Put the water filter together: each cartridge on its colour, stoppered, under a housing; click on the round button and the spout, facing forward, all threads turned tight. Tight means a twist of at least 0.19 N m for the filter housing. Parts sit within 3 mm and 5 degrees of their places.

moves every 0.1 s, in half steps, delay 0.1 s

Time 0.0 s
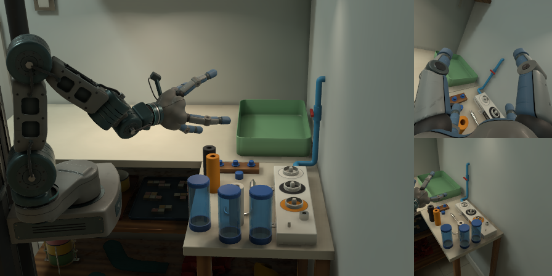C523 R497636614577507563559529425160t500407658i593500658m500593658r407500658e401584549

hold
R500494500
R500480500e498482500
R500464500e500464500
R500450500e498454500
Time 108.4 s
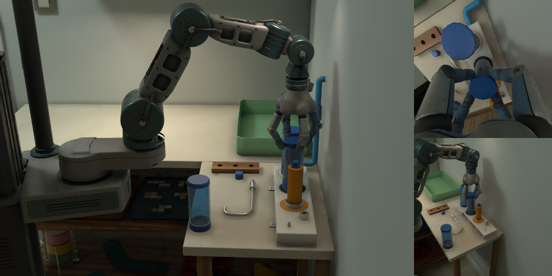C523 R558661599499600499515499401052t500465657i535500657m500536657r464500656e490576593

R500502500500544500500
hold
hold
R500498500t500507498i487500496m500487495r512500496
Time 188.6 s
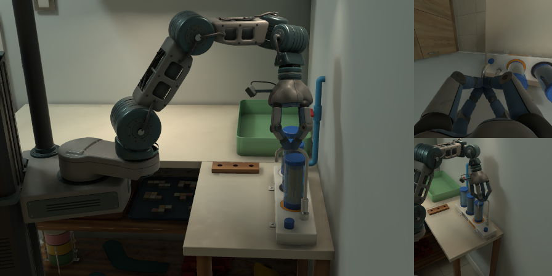C523 R550645560498591459577528558003t500489653i510500653m500511654r489500654e491580586

R500510500
R498510502
R500512500
R502514498
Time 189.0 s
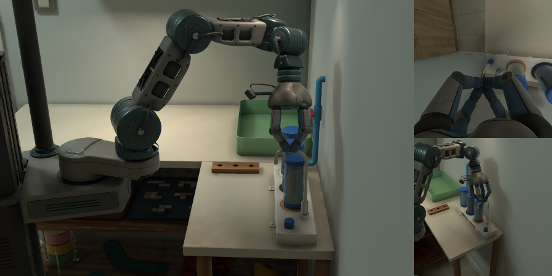C523 R550647560499591458577528558003t500489653i510500653m500511654r489500654e489579586

R504518500
R504520500
hold
R504502500500500500500
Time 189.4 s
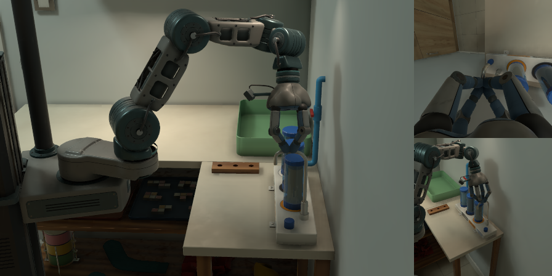C523 R549647560499591458577527558003t500489653i510500653m500511654r489500654e489579585

R504502500500500502500
hold
hold
hold
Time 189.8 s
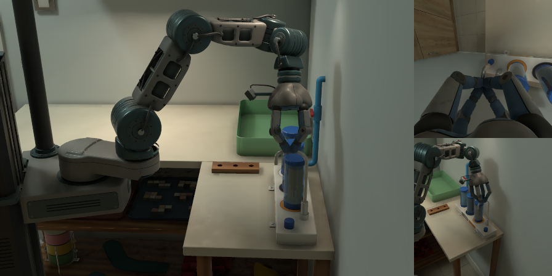C523 R550647560499591458577528558003t500489653i510500653m500511654r489500654e489579586

hold
R502500502502498500500
R502498502
hold
R502496502
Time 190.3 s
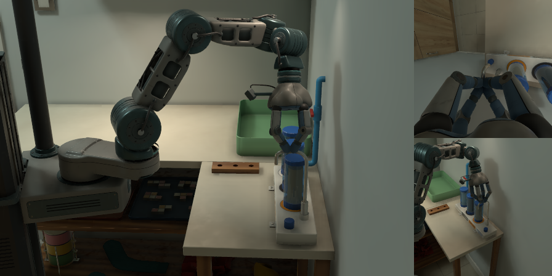C523 R550647560499591459576528558003t500489653i510500653m500511654r489500654e489579585

hold
hold
R500498502
R500500502500500500500t500515491i476500483m500476482r525500482
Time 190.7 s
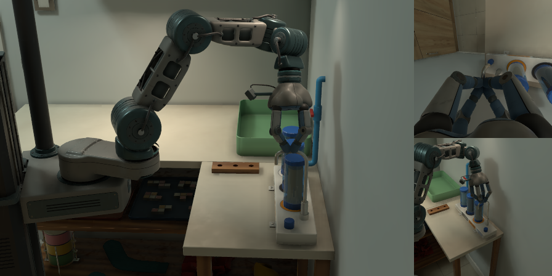C523 R550647560498591459576528558003t500489653i510500653m500511654r489500654e489579586

Rt500505497i491500495m500491495r509500495
R502502502t500499500i501500500m500501500r499500500
Rt500497500i503500500m500503500r497500500
Rt500495500i505500500m500505500r495500500
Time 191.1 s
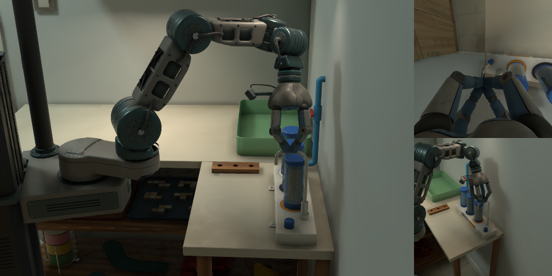C523 R550647560498591458577528558004t500488653i511500654m500512654r489500654e489579586

Rt500490502i510500502m500510502r489500502
Rt500487504i513500504m500512503r486500503
Rt500487504i509500503m500508503r486500504
R500498500t500494503i505500502r492500503
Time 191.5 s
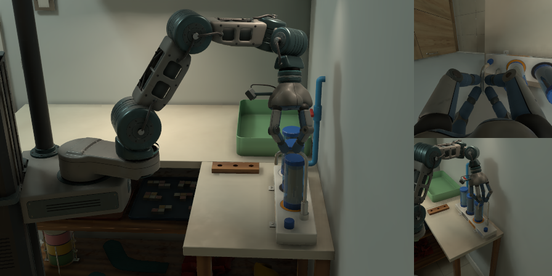C523 R550647560498591459576528558023t500478655i520500655m500521655r479500655e489579586

R498486506t500500501m500502501r499500501
R499476512t500501500i503500501m500503501r501500500e499492522
R491470515502494500500e485482521
R481470513502486500500t500497500i505500500m500505500r497500500e467474510
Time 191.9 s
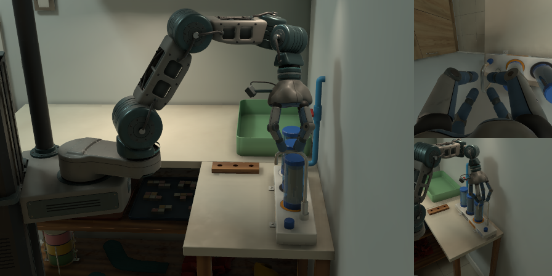C523 R550645561499591459576527558033t500473658i525500657m500525657r473500658e490578588

R465472510502476500500e439466486
R452478509502468502500t500495500i505500500m500505500r495500500
R446482507502464500500i504500500m500504500r496500500
R446484507502464500500t500495500i505500500m500505500r495500500
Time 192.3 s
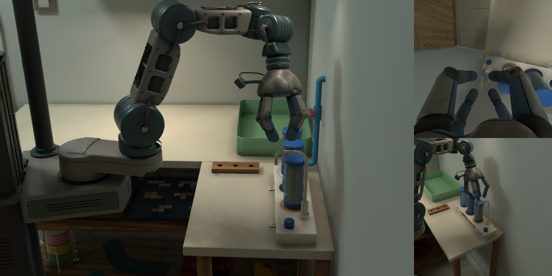C523 R544639564505592460566527570041t500470658i530500657m500530657r470500658e478572586

R446484507500464500500t500496500i504500500m500504500r496500500
R448482507500464500500t500495500i505500500m500505500r495500500
R450484507500466500500t500496500i504500500m500504500r496500500
R454484505498470500500t500496500i504500500m500504500r496500500
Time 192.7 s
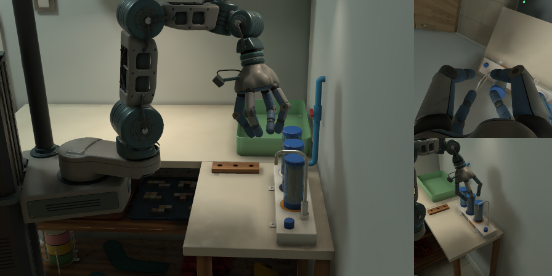C523 R533636566516592463545526585052t500464658i535500657m500535658r465500658e459567577

R466490504498478500500t500498500
R478494503498486502500
R490498501500494502500
hold
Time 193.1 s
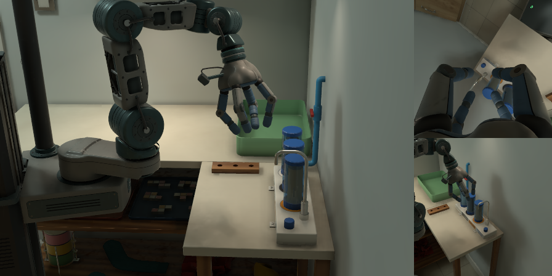C523 R525633567523591465530528591059t500461658i539500657m500539658r461500658e449567572

R500500500500500500500
hold
hold
hold
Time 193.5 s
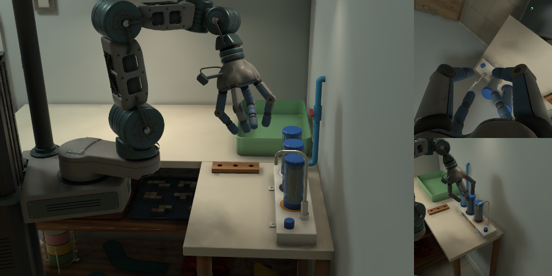C523 R525633567523591465529528592060t500461658i539500657m500539658r461500658e448568571

hold
hold
hold
hold
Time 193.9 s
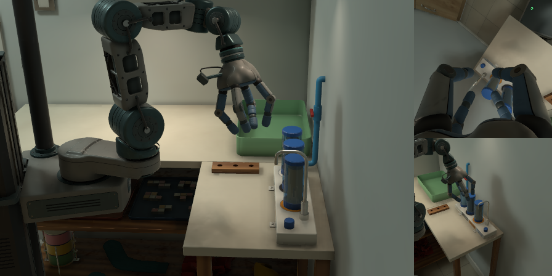C523 R525633567523591465529528592060t500461658i539500657m500539658r461500658e448568571

hold
hold
hold
hold
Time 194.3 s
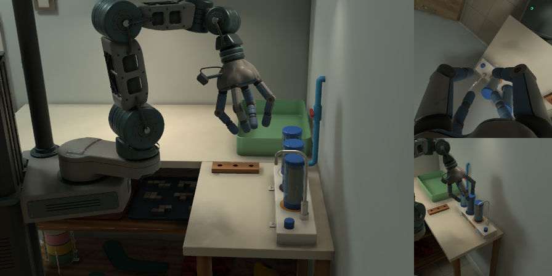C523 R525633567523591465529528592060t500461658i539500657m500539658r461500658e448568571

done
